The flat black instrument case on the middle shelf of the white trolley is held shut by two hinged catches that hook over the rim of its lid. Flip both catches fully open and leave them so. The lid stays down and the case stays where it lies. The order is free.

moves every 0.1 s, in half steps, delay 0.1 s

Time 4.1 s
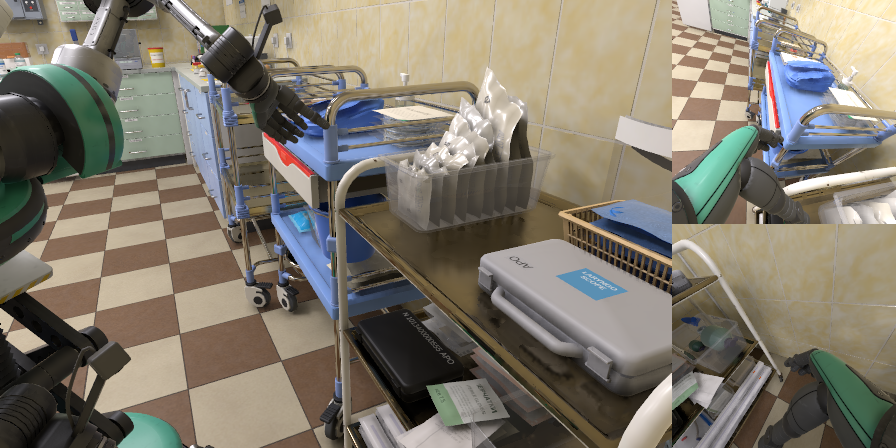C523 R467612328550567555557521421096t515488623i521606624m504606625r487607622l472604602e347602313 L487540460575563520542478412096t515512623i521394624m504394625r487393622l472396602e406474479

hold
Lt507496501i500497499m500499500
Lt537474501i501491496m500491499r500496499
Lt558443487i503475486m500478495r499487495l497496497
Lt551418467i505470479m500461483r497472485l494491493
Lt511411453i505470475m500464479r496469480l490484486
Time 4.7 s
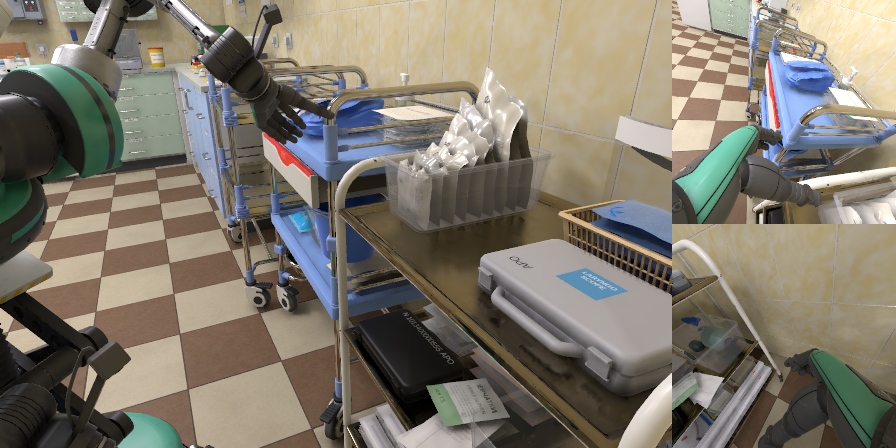C523 R467612328550567555557521421096t515488623i521606624m504606625r487607622l472604602e347602313 L487540460575563520542478412083t564476619i523379617m504378623r487384619l471395602e406474479

Lt486438463i503484485r496479484l491484485
Lt479468482i501495495m501491491l494492492
Lt488491496i499501501m500499499r499498498
Lt495506506i493525519m499521514r500511509l499501500
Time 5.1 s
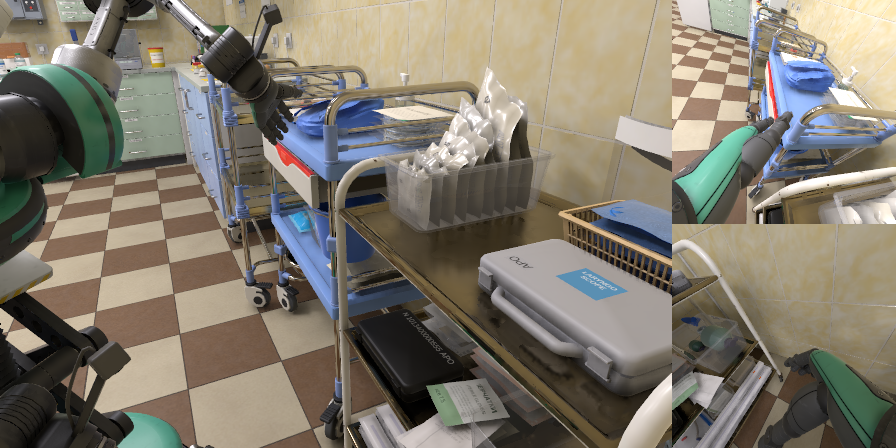C523 R467612328550567555557521421096t515488623i521606624m504606625r487607622l472604602e347602313 L487540460575563520542478412031t562400576i526360601m504348603r483358601l462382591e406474479

Lt492521512i491558527m499574519r503553521l502523512
Lt482535511i493578519m501601485r506591498l510562505
Lt470544500i497561506m503580456r507585458l515575476
Lt472535493m502536457r504548450l512551456
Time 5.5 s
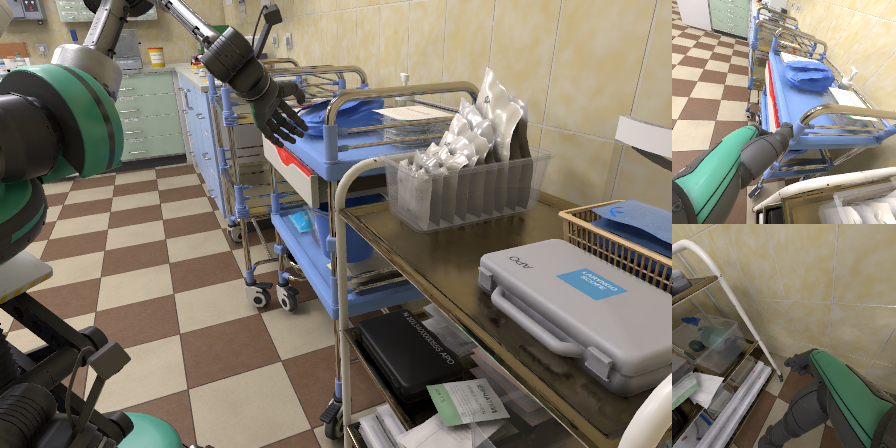C523 R467612328550567555557521421096t515488623i521606624m504606625r487607622l472604602e347602313 L487540460575563520542478412000t551418588i517414629m504420621r486412620l466410605e406474479

Lt482522493r502512468
Lt492509497i500504499m501502493l503501484
Lt496503497i500504499r500500494
L490500492492496499500t497502498i500504499e502510512
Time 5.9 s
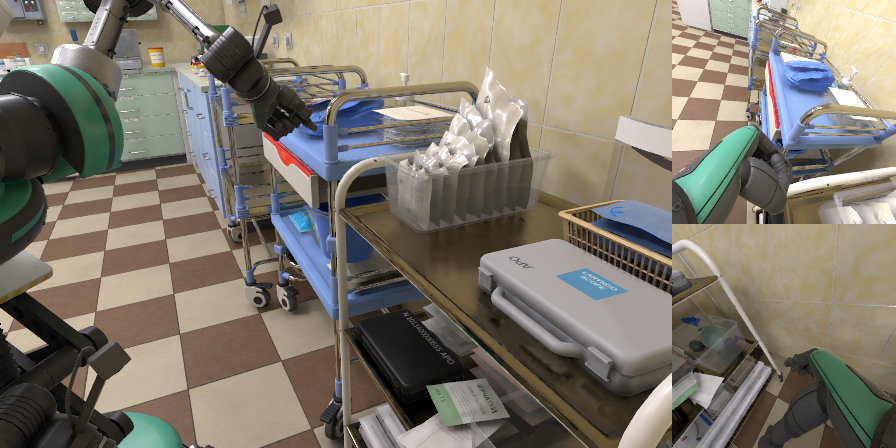C523 R467612328550567555557521421096t515488623i521606624m504606625r487607622l472604602e347602313 L487540460575563520542478412000t524453582i517448626m506456576r490460570l478461561e406474479

L476500480481488495500t498502499m500500499e503526529
L458504464466476493500i500503499e503532536
L443510449454466492500
L443518443445460493500
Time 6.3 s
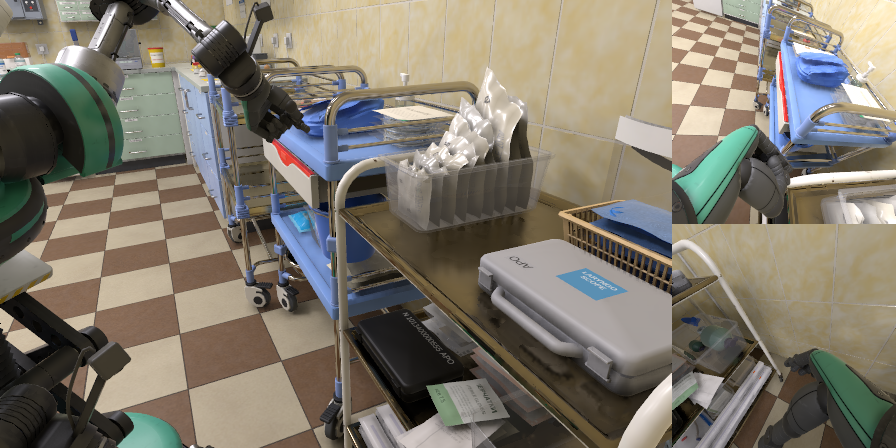C523 R467612328550567555557521421096t515488623i521606624m504606625r487607622l472604602e347601313 L482541456575563518549465420000t522455581i517451625m507457575r490460566l478461560e406479484

L453530445441458496500
L470544450442460501500
L486554454441460502500e515540527
L502564458441458502500e517546528
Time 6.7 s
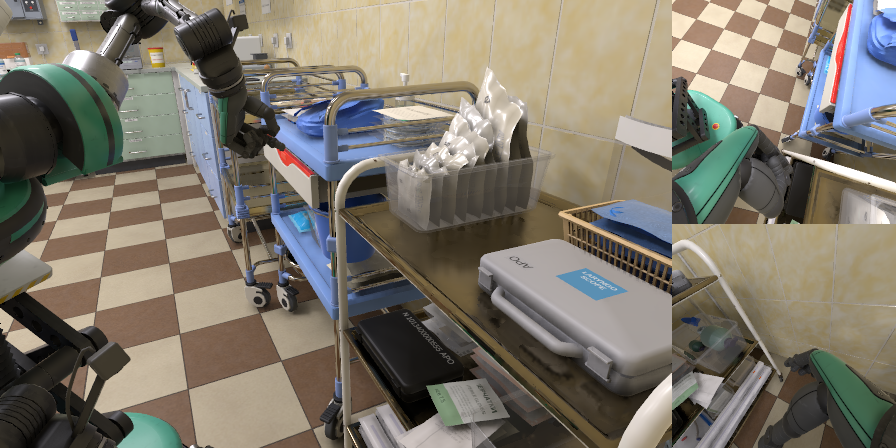C523 R467612328550567555557521421096t515488623i521606624m504606625r487607622l472604602e347601313 L472548443572568512567436462000t521456581i517452625m506457575r490460566l478461560e408487491

L514570460442458505500e521552530
L520578465442458505500e519556529
L525582469444456506500e515556527
L526584472446454507500e513550522
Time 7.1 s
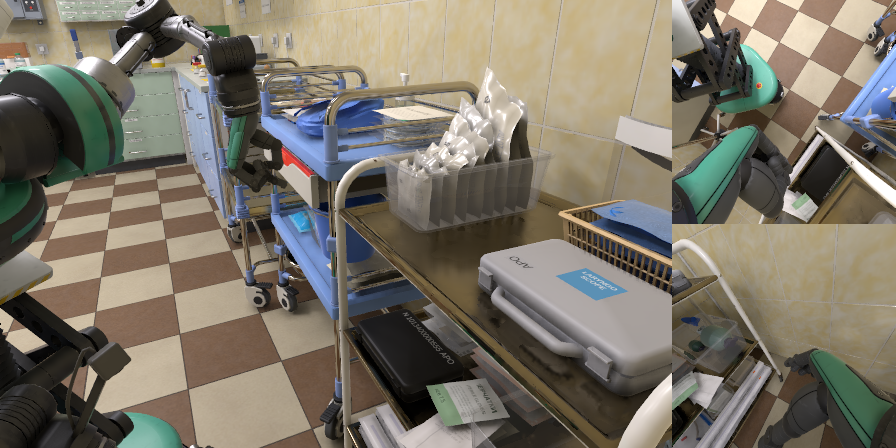C523 R467612328550567555557522421096t515488623i521606624m504606625r487607622l472604602e347602313 L474562435568574505573432506000t521456581i517452625m506457575r490460566l478461560e412495495

L526586472448454505500e508540518
L526584472449452504500
L524584473449450504500
L524582473450448502500
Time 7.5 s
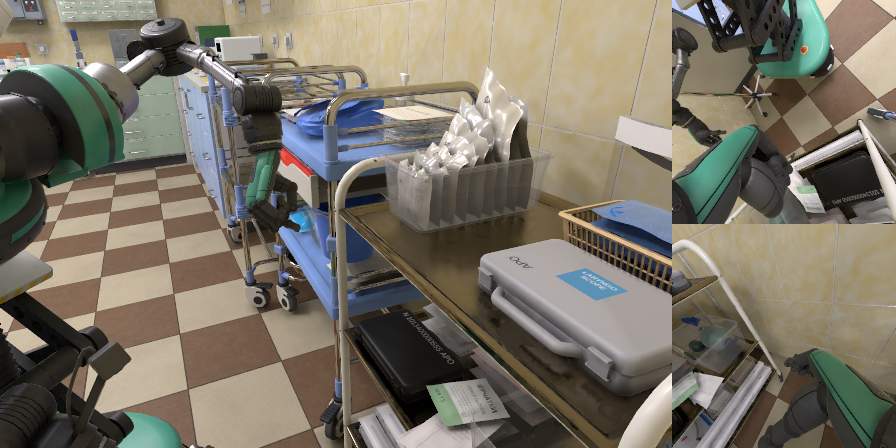C523 R467612328550567555557521421096t515488623i521606624m504606625r487607622l472604602e347602313 L479580428563578499565447554000t521456581i517452625m506457575r490460566l478461560e414505499

L524578473452448501500
L522574472455450499500
L522570472458454498500
L518562475462460498500
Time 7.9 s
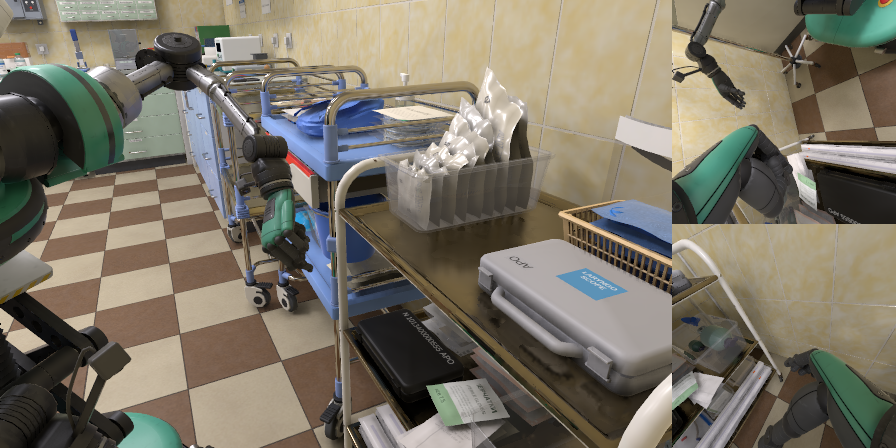C523 R467612328550567555557521421096t515488623i521606624m504606625r487607622l472604602e347602313 L484596421562578496539473588000t521456581i517452625m506457575r490460566l478461560e418512500

L512544481470470499500
L504530489479480498500
L503524493484484498500
L505524493485484500500
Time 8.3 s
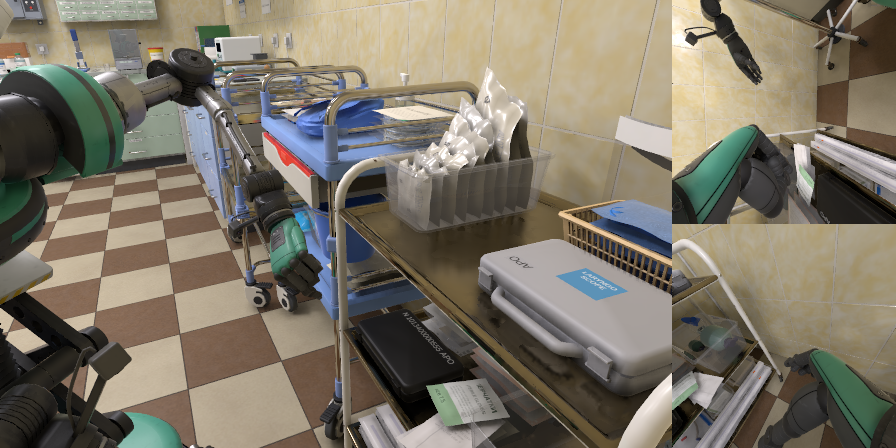C523 R467612328550567555557521421096t515488623i521606624m504606625r487607622l472604602e348602313 L487606417563577494516494598000t521456581i517452625m506457575r490460566l478461560e421520500

L507524492485482500500
L507524492485482500500
L506524491487482501500
L505524493487482499500
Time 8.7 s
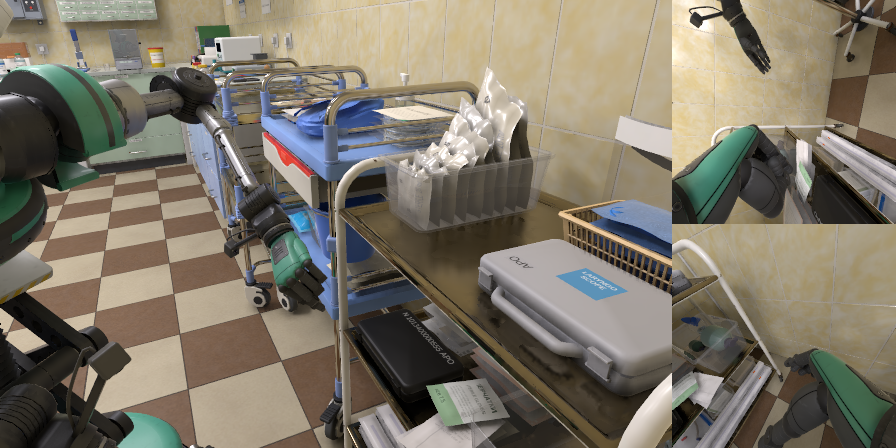C523 R467612328550567555557522421096t515488623i521606624m504606625r487607622l472604602e347602313 L488611415564576493504505600000t521456581i517452625m506457575r490460566l478461560e420530501

L505524493487482499500
L505524493487482499500
L507522494485482500500
L507522492485482500500
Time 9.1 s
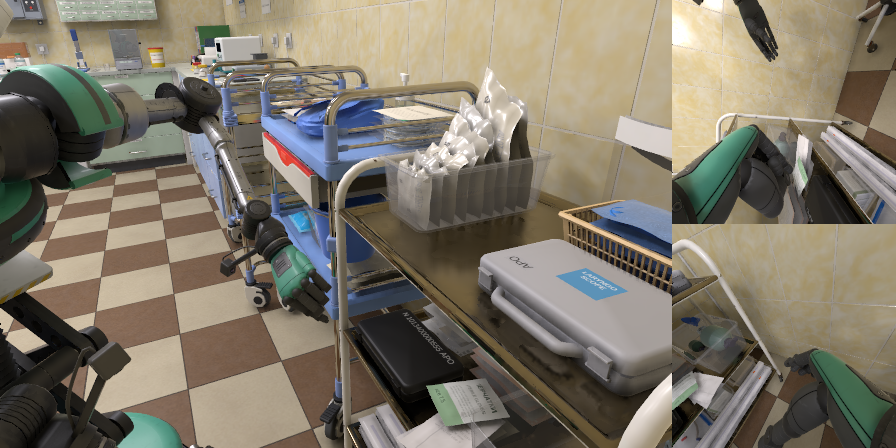C523 R467612328550567555557521421096t515488623i521606624m504606625r487607622l472604602e347602313 L490616413565576495491514599000t521456581i517452625m506457575r490460566l478461560e422534500

L513536490478468500500
L519552486468452498500
L524558484463442501500
L526554484462440502500
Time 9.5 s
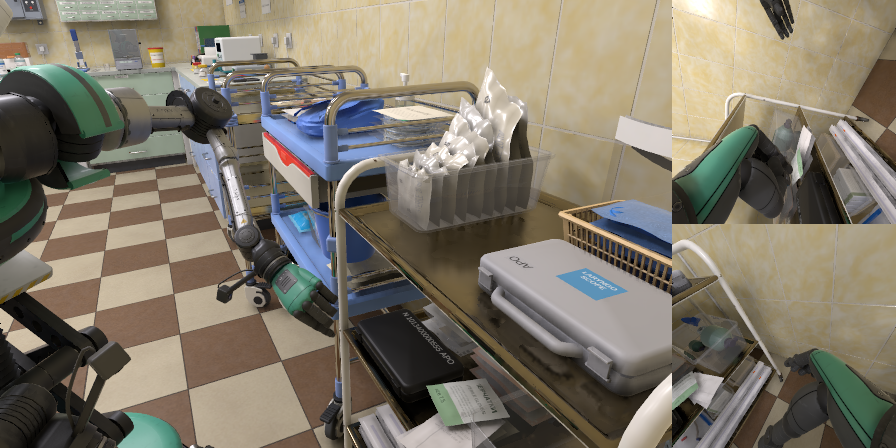C523 R467612328550567555557521421096t515488623i521606624m504606625r487607622l472604602e347602313 L493625410566575498465534587000t521456581i517452625m506457575r490460566l478461560e432544494

L530546488464438505500
L536538491465438508500
L545530494464438509500
L551520496463440511500
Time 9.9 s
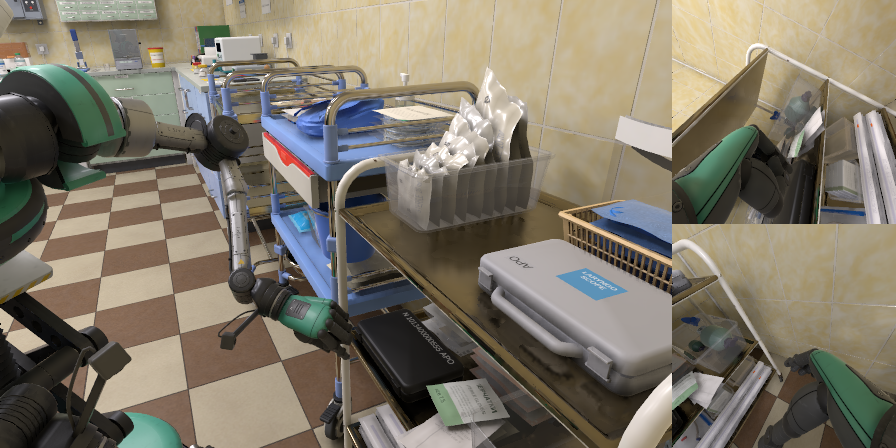C523 R467612328550567555557521421096t515488623i521606624m504606625r487607622l472604602e348602313 L499634408562578505434549557000t521456581i517452625m506457575r490460566l478461560e437554486

L552512499463446513500
L549504500463454513500
L540502501470464512500
L530500501477474508500
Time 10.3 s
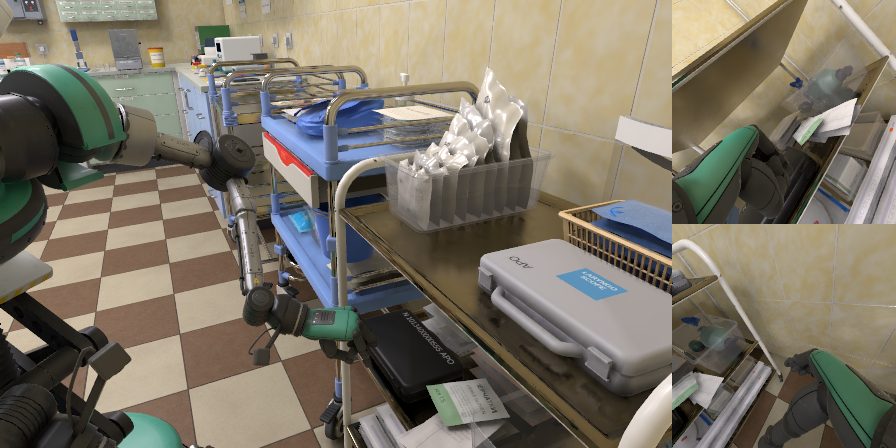C523 R467612328550567555557521421096t515488623i521606624m504606625r487607622l472604602e347602313 L510637408553585504415552514000t521456581i517452625m506457575r490460566l478461560e441562477

L515500500488486504500
hold
L500498500
L500498500500500500500
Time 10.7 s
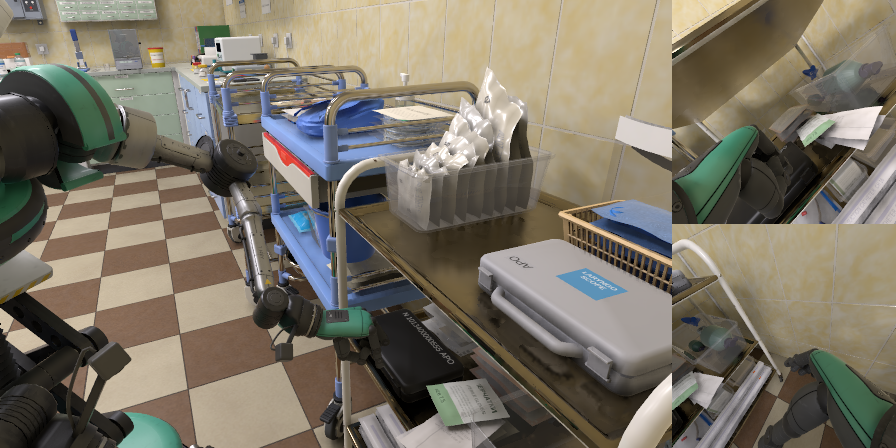C523 R467612328550567555557521421096t515488623i521606624m504606625r487607622l472604602e347602313 L514638408549587502413549498000t521456581i517452625m506457575r490460566l478461560e442563475

L503500499
L512514492
L523534485
L527540491
L525534501
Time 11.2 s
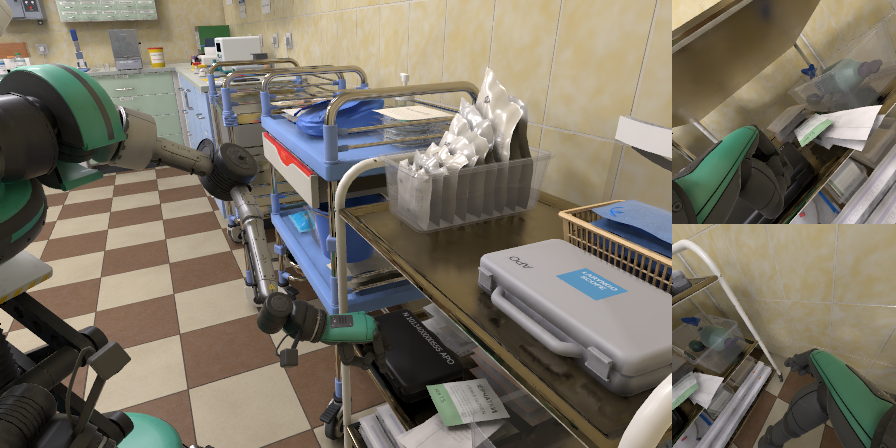C523 R467612328550567555557521421096t515488623i521606624m504606625r487607622l472604602e347602313 L517642405549587501413549498000t521456581i517452625m506457575r490460566l478461560e443567471

L520522508
L516512508
L512504507
L509502504
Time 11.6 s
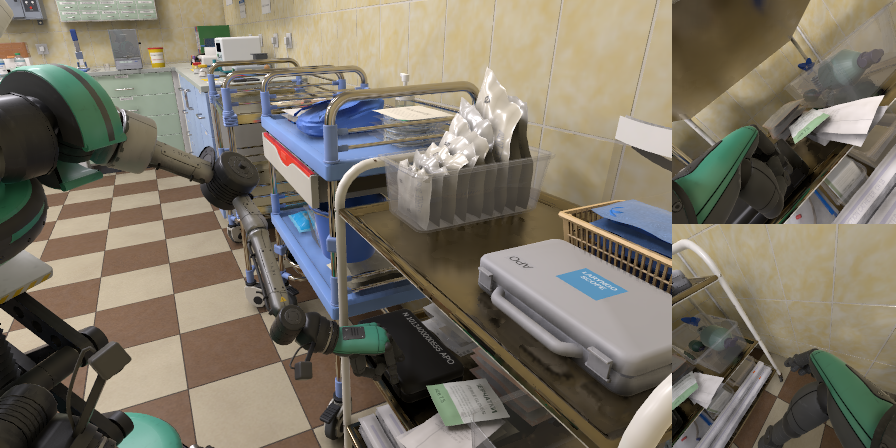C523 R467612328550567555557521421096t515488623i521606624m504606625r487607622l472604602e347602313 L521646407549587501413549498000t521456581i517452625m506457575r490460566l478461560e443568469

L506506502
L502512501
L500516500i500498501e504502491
R500500500 L497522501499500502500
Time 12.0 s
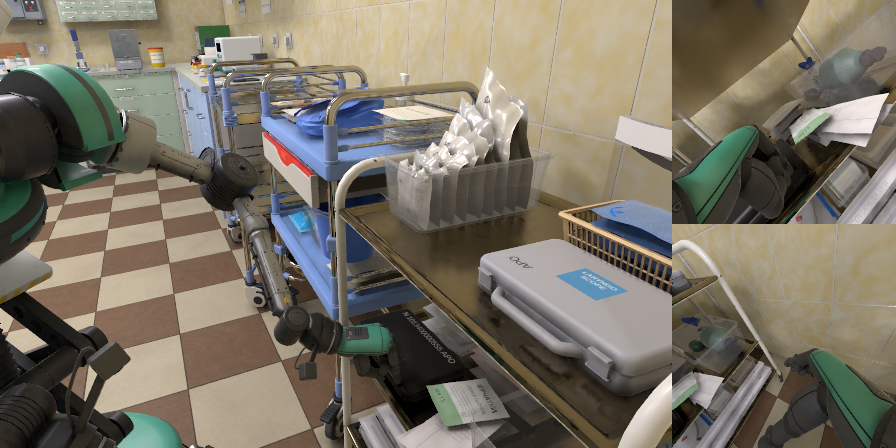C523 R467611328551567555557521421096t515488623i521606624m504606625r487607622l472604602e347601313 L522647407549587501413549498000t521456581i517454624m506457575r490460566l478461560e444568468

L496526500i500497501
L494530500i499497501
L492530499
L491530496
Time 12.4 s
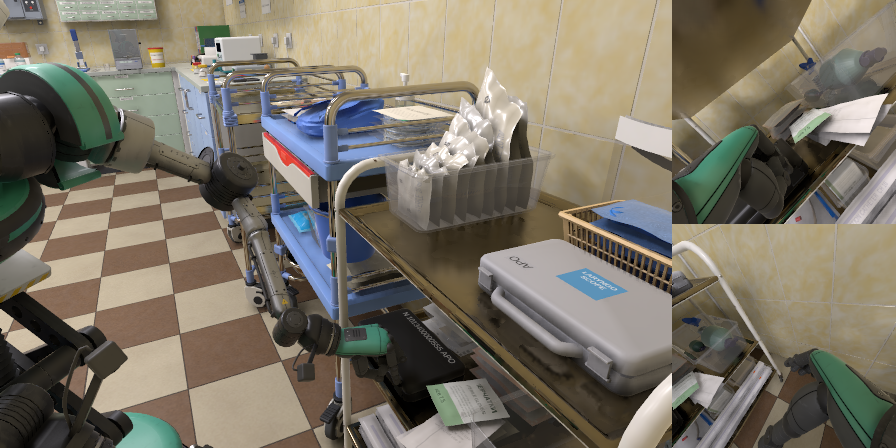C523 R467611328551567555557521421096t515488623i521606624m504606625r487607622l472604602e347601313 L522647407550587501413550497000t521456581i517452625m506457575r490460566l478461560e444569467

L491530496
L493528497i500503499
L493528497i501504499
L493526497
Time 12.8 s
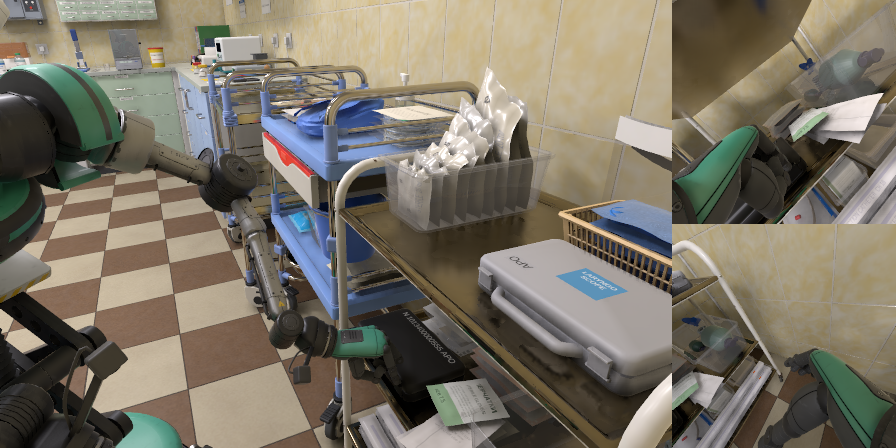C523 R467611328551567555557521421096t515488623i521606624m504606625r487607622l472604602e347601313 L520648406550586501414550497000t521456581i516445626m506457575r490460566l478461560e443569467

Li501509497
L495526496i502511497
L493526495i502512496
Li502513496
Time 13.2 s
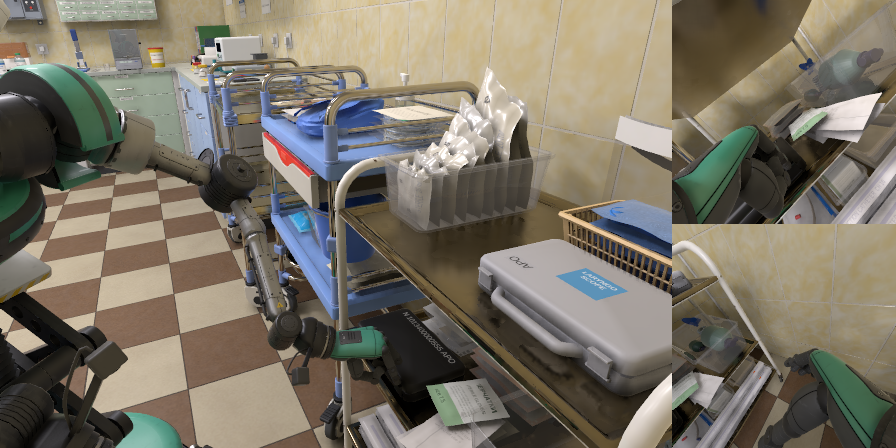C523 R467611328551567555557521421096t515488623i521606624m504606625r487607622l472604602e347601313 L520648406551586501414551497000t521456581i516444627m506457575r490460566l478461560e443569467

L493524497i502515495
Li503516495
L493524495i503517494
L491524494i503518494
L491522496i503519493
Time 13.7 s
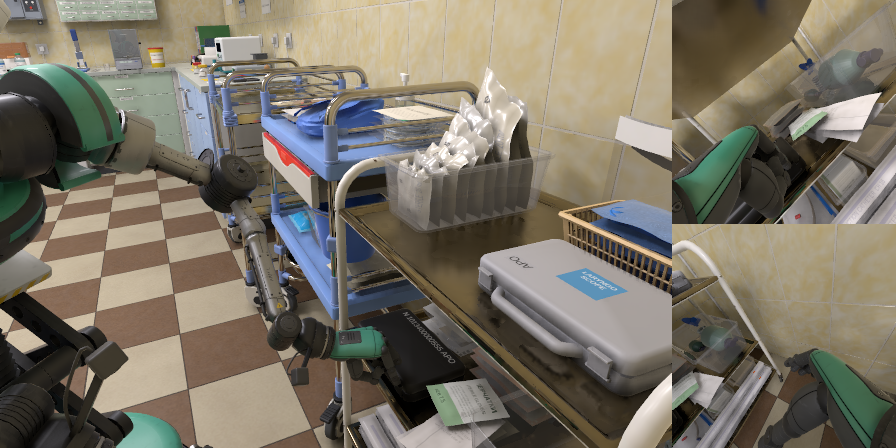C523 R467611328551567555557521421096t515488623i521606624m504606625r487607622l472604602e347601313 L520648406551586501414551497000t521456581i516444627m506457575r490460566l478461560e443570467

L489520496i504520493
L492520499i503515494
L499496497i500499500
L496484499t500499500
